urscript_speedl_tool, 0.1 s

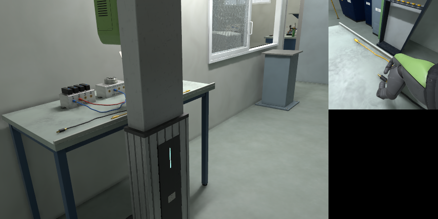R -101 439 1619, -2 92 38, 91 17 -37, 15, tips 17 26 106, 18 68 108, 7 44 74, -10 40 66. Base. Camera 1343, -1 32 95, 100 4 0

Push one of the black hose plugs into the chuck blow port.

speedl(in_tool([-0.031, 0.030, 0.062, -0.25, -0.10, 0.15]), a=5)
rq_move(216)
set_thumb([0.000, 0.000, 0.000])
set_index([0.000, 0.000, 0.000])
set_middle([0.000, 0.000, 0.000])
set_ring([0.000, 0.000, 0.000])
set_base([0.000, 0.000, 0.00])
